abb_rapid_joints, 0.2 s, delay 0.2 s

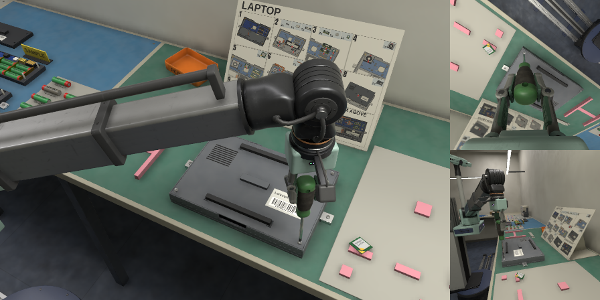R joints 65 103 185 185 0 -103 -100, 389 -732 207, 0 0 -100, -57 82 0, 31. Torso joints 577. Base. Camera -59 -847 820, 58 35 -74, 46 -88 -6
MoveAbsJ [65.2,103.4,184.7,184.7,0.1,-103.4,-100.2], vmax, fine, tool0;
g_MoveTo 30.9;
Set_torso [576.5];
Set_base [0.0,0.0,0.0];

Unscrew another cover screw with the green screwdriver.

MoveAbsJ [65.0,103.4,186.4,186.4,0.0,-103.3,-32.9], vmax, fine, tool0;
g_MoveTo 21.7;
Set_base [0.0,-0.2,0.0];
